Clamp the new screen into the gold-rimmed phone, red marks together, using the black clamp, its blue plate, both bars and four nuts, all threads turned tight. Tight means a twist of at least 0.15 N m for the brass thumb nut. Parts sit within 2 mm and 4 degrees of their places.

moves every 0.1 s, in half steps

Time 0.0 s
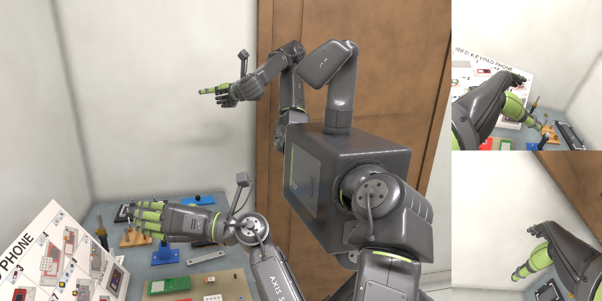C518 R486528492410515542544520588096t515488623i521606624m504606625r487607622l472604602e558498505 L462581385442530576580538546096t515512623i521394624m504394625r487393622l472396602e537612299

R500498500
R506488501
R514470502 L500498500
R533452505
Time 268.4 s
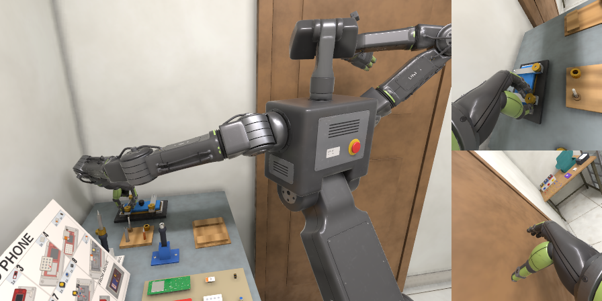C518 R628500531510515598597519487096t515488623i521606624m504606625r487607622l472604602e668491465 L401631476501600501428501430016t511470624i524437625m506440624r490457556l478458551e440567420

Lt502484495i498509497
Lt501493498i499504499m500501500
L503494499t500501500i500499500m500499500
L503482499t500502500i500497500m500497500
L501466498t500504500i500495500m500495500
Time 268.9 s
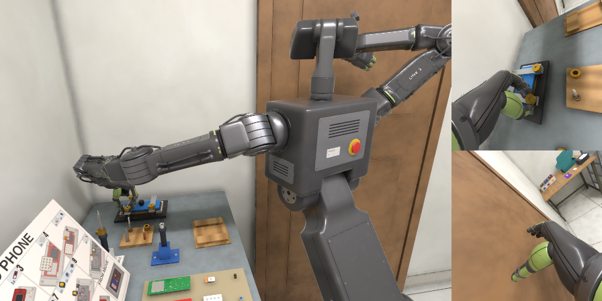C518 R628500531510515598597519487096t515488623i521606624m504606625r487607622l472604602e668491466 L402630476501600501428501431021t511473624i524436625m506438624r490457556l478458551e440566420

L493460488499492502500t500503500
L480466477499482502500t501501500i500498500m500497500r500501504l500501503
L469478463499462502500t502504500i500496500m500494501
L460490457500444500500t503504500i500496500m501494501r500502507l501502506
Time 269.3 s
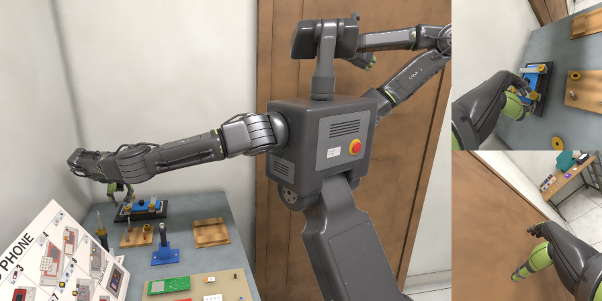C518 R628500531510515598597519487096t515488623i521606624m504606625r487607622l472604602e668491465 L397623472500600501439500421029t512476624i524431625m506433624r490458559l478459553e439563413

L458496454500436500500l500501503
L460502457500434500500m500498500r500500503l500500503
L462506458500434500500r500500502l500500502
L464512459500436500500m500499500r500500502
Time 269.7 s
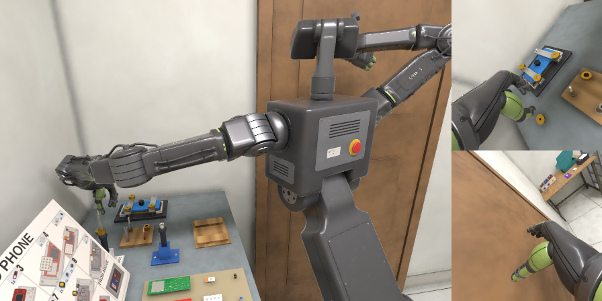C518 R628499530510515598597519487096t515488623i521606624m504606625r487607622l472604602e668491465 L388624462500600500484500401036t514479624i524428625m506428625r490459564l478460558e441559399

L467518462499448502500
L471524469499464502500l500500501
L483526481500480500500
L494522495500492500500
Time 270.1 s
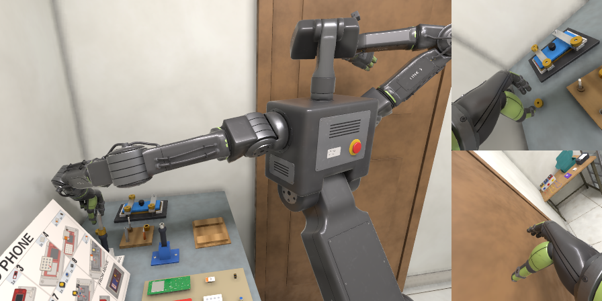C518 R628500530510515598597520487096t515488623i521606624m504606625r487607622l472604602e668491465 L382629455500600500513500401036t514479624i524428625m506428625r490459565l478460559e443557394

L499512502l501501501
hold
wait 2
L502498501
hold
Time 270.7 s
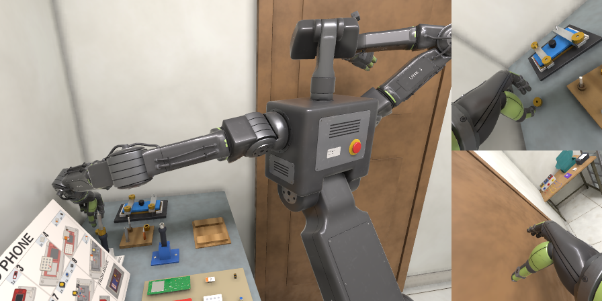C518 R628500530510515598597520487096t515488623i521606624m504606625r487607622l472604602e668491465 L382631455500600500514500401036t514479624i524428625m506428625r490459566l479461560e443558395

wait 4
L501498503
hold
hold
L504512502
L504528500499498502500
L503540499
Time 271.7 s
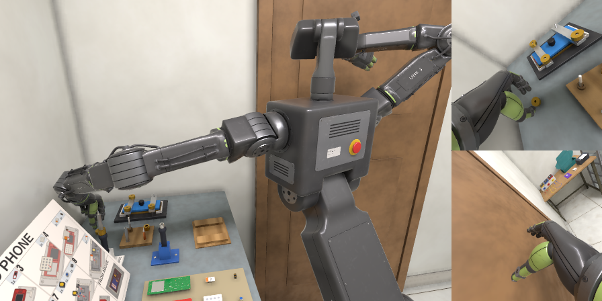C518 R628500530510515598597520487096t515488623i521606624m504606625r487607622l472604602e668491465 L382633455500600500514500401036t514479624i524428625m506428625r490459566l479461560e443559395

L502542501
L502534501
L501520503
hold
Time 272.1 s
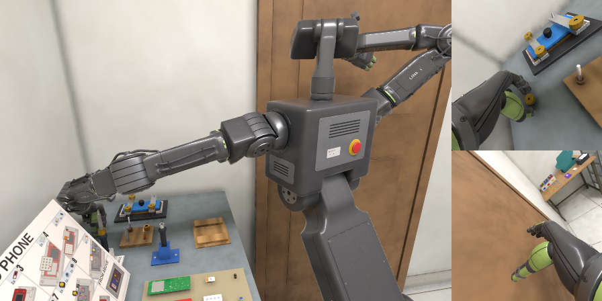C518 R628499530510515598597519487096t515488623i521606624m504606625r487607622l472604602e668491465 L382641455499600500514500401036t514479624i524428625m506428625r490459566l479461560e443563397

L502500501
hold
hold
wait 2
L500498500t501495500i500506500m500505500
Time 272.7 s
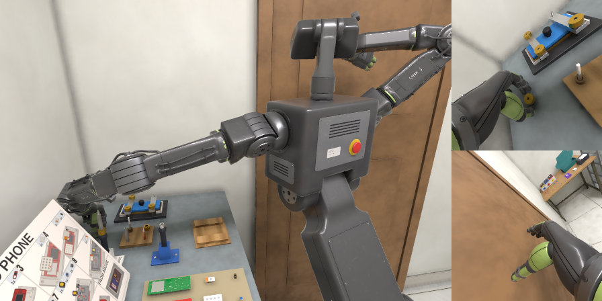C518 R628500530510515598597520487096t515488623i521606624m504606625r487607622l472604602e668491465 L382642455499600500514500401036t514479624i524428625m506428625r490459566l479461560e443563398

Lt501489500i500512500m500511500
Lt501489500m500511500
Lt500497500m500505500
Li499502499m500500499
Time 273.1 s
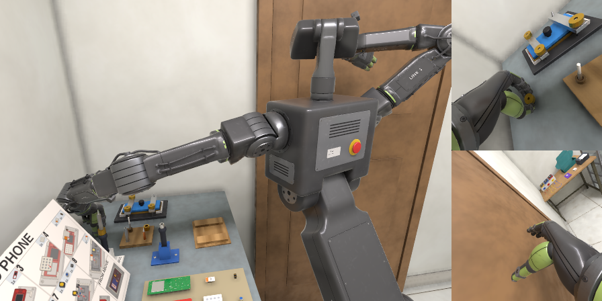C518 R628500530510515598597520487096t515488623i521606624m504606625r487607622l472604602e668491465 L382641455499600500515500401020t515473625i524437626m506437626r490459566l479461560e443564398

L502498501t501493498i499504499m500502499r500500499l500499498
Lt502487496i499506498m500504498r500500497l501500497
Lt502486496i499507498m500505498l501500497
L502494501t501486496i499509497m499506497r500500497l501500497
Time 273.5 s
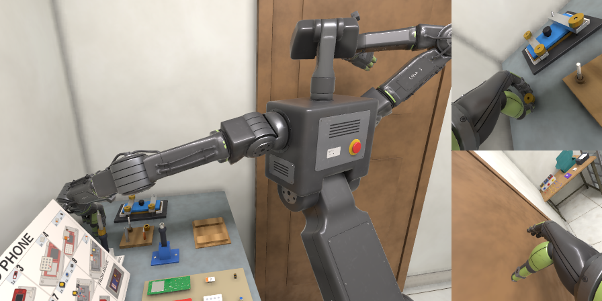C518 R628500530510515598597519487096t515488623i521606624m504606625r487607622l472604602e668491465 L382642455499600500514500401018t515471624i524437626m507437625r490459563l479461557e443564398

L502478501t501487497m499506498r500500497
L503458504l500500498
L510440511r500500497l500500498
L518434522500496500500
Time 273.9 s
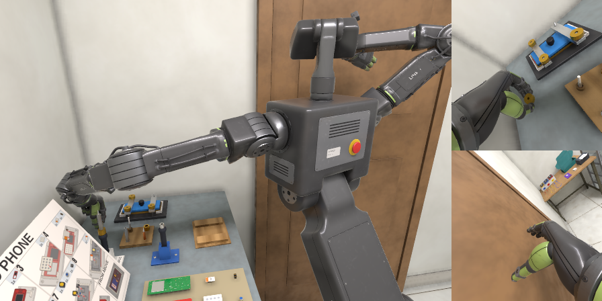C518 R628499530510515598597519487096t515488623i521606624m504606625r487607622l472604602e668491465 L383634455499600500514500401018t514471624i525438625m506438625r490460560l479461554e443559394

L531446539500482500500t503486496r500499497l500499498
L543462553500466500500
L547474555500458500500
L539482549500458500500r499499499l500499499
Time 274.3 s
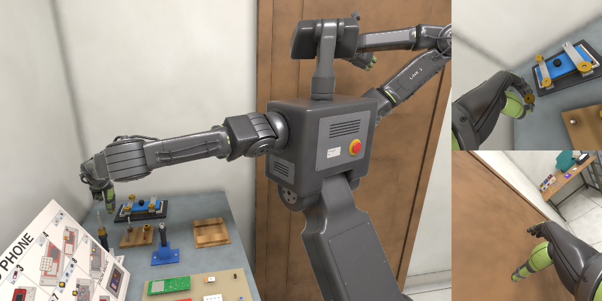C518 R629500530510515598597520487096t515488623i521606624m504606625r487607622l472604602e668491465 L392625466498600499538500408018t515471624i525438625m506438625r490459557l479460552e444551389

L535488543500458500500
L535488543500456500500
L534488545500454500500r500499499l500499499
L533490547502450501500
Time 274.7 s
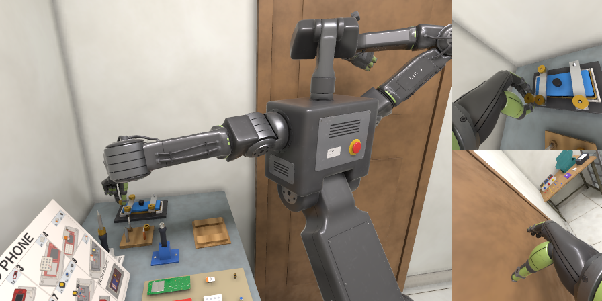C518 R628499530510515598597519487096t515488623i521606624m504606625r487607622l472604602e668491465 L399623475499600499566500425018t515471624i525438625m506438625r490458556l478458551e444552390

L538490551502444501500
L544490558500438500500
L550490568500436500500
L555490572500438500500e486558595
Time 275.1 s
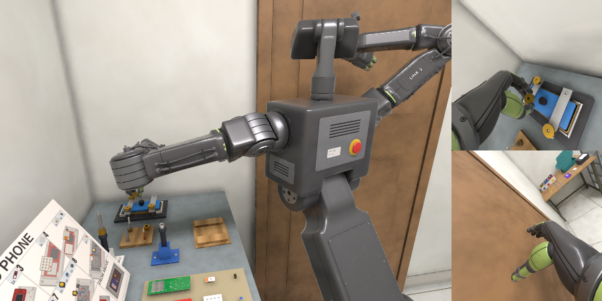C518 R628500530510515598597519487096t515488623i521606624m504606625r487607622l472604602e668491465 L409621488499600500592500461018t515471624i525438625m506438625r490457556l478458551e441561400

L556492573500452500500e493552596
L557498571499472502500e500544590
L543512553500486500500e503532563
L527522532
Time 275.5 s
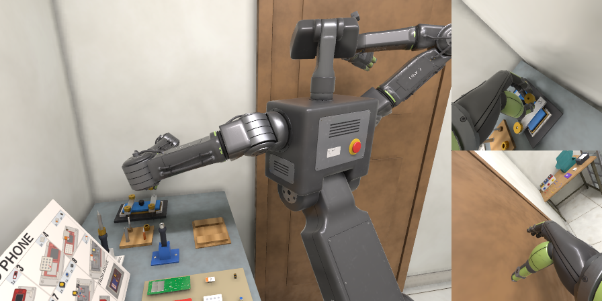C518 R628500531510515598597519487096t515488623i521606624m504606625r487607622l472604602e668490465 L419622501499600500598501480018t515471624i525438625m506438625r490457556l478458551e441570418

L513524515
L505520503
L501510498
hold
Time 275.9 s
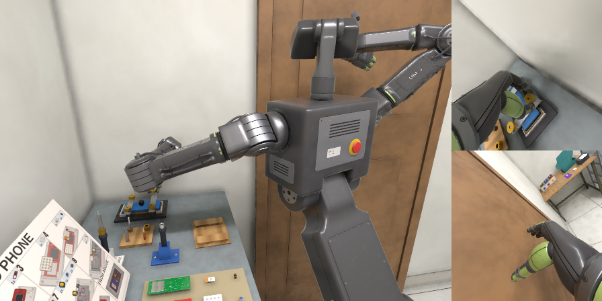C518 R628500531510515598597519487096t515488623i521606624m504606625r487607622l472604602e668490465 L420626502500600500598500480018t515471624i525438625m506438625r490457556l478458551e442573420

L502500501
hold
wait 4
L501496498
hold
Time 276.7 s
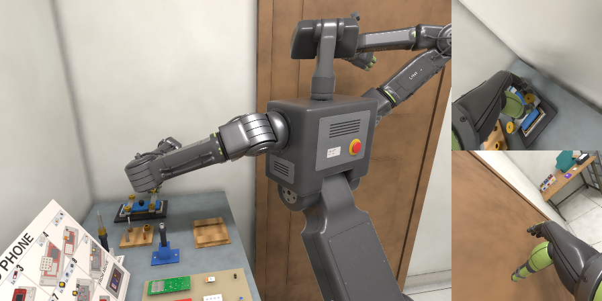C518 R628500531510515598597519487096t515488623i521606624m504606625r487607622l472604602e668490465 L420626502500600500598500480018t515471624i525438625m506438625r490457556l478458551e442573420

hold
hold
L500500496
L499502493
L501506494
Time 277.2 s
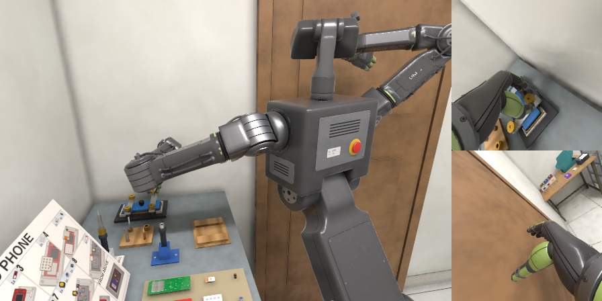C518 R628500531510515598597519487096t515488623i521606624m504606625r487607622l472604602e668490465 L420626501500600500598500480018t515471624i525438625m506438625r490457556l478458551e442573419

L501510498t501486496i497509497m501504499
L500514500
L500514500
L502516501
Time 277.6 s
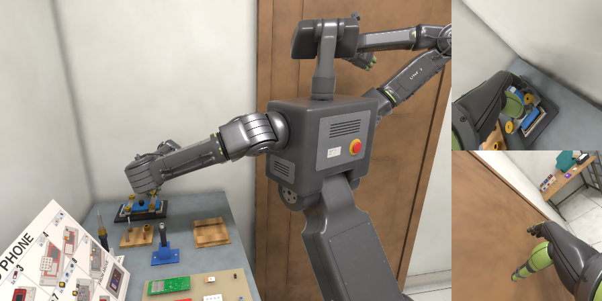C518 R629500531510515598597520487096t515488623i521606624m504606625r487607622l472604602e668490465 L420628501499600500598501480018t514471624i523438625m507438625r490457556l478458551e442573419

L502518501
L502516501
Lt503486496i500506498m500507497
hold
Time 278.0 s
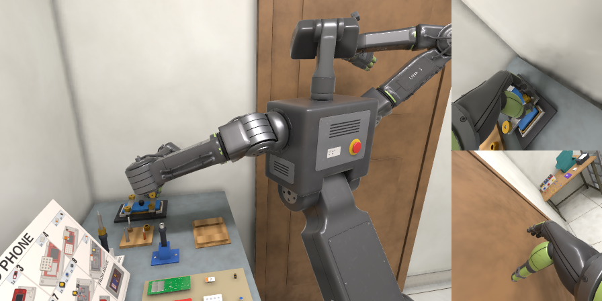C518 R628500531510515598597519487096t515488623i521606624m504606625r487607622l472604602e668490465 L420631501500600500598500480014t515469624i522444624m507437626r490457556l478458551e442574419

Li500500501m499508497
L502496501500504500500t502485495i500501500m499509496
L500496500499520502500t502484495
L499498502500542500500t502483495i499504499m499511496
